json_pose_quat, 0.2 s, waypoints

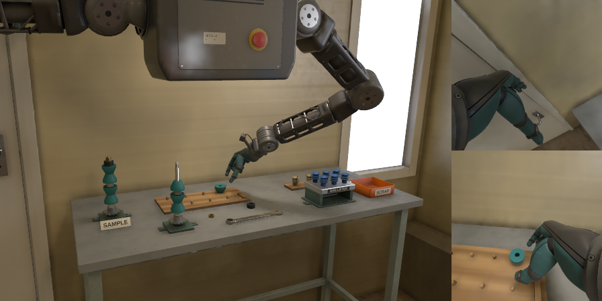R 388 -215 82, 11 49 -87, 98 -21 0, 42, tips 15 8 124, 15 86 125, 6 43 74, -10 41 66. L 456 444 599, 0 0 -100, -100 0 0, 96, tips 15 12 123, 21 -106 124, 4 -106 125, -13 -107 122. Base. Camera -863 361 509, 89 -40 -23, -41 -91 1
{"right": {"position": [0.388, -0.215, 0.082], "rotation": [0.160, -0.753, -0.606, -0.202], "gripper": 0.042, "thumb": [0.015, 0.008, 0.124], "index": [0.015, 0.086, 0.125], "middle": [0.006, 0.043, 0.074], "ring": [-0.010, 0.041, 0.066]}, "left": {"position": [0.456, 0.444, 0.599], "rotation": [0.000, -0.707, 0.707, 0.000], "gripper": 0.096, "thumb": [0.015, 0.012, 0.123], "index": [0.021, -0.106, 0.124], "middle": [0.004, -0.106, 0.125], "ring": [-0.013, -0.107, 0.122]}, "base": [0.000, 0.000, 0.000]}

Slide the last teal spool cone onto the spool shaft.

{"right": {"position": [0.406, -0.235, 0.057], "rotation": [0.163, -0.742, -0.619, -0.199]}, "left": {"position": [0.456, 0.444, 0.598]}}
